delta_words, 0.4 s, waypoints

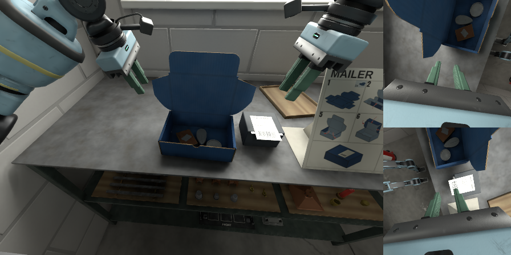R 224 178 304, -21 98 2, 12 1 99, 32. L -144 211 391, 23 95 23, -10 26 -96, 31. Base. Head 6 44. Camera 427, 0 70 71, 100 0 0

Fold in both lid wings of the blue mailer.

R right 0 L right 12 away 3 cw 1 B497506505
